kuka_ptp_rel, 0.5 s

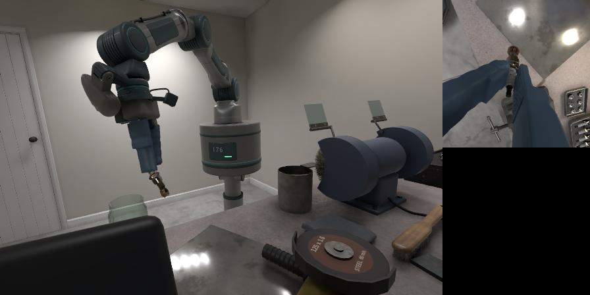R joints 0 59 57 11 60 72, 778 42 203, 8 17 -98, 97 21 11, 11. Torso joints 386. Camera 1130 323 314, -93 -31 -19, -31 95 -6

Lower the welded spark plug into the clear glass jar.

PTP_REL {A1 -1.69, A2 6.62, A3 -15.74, A4 -16.37, A5 11.61, A6 -3.63}
GRIP(0.0)
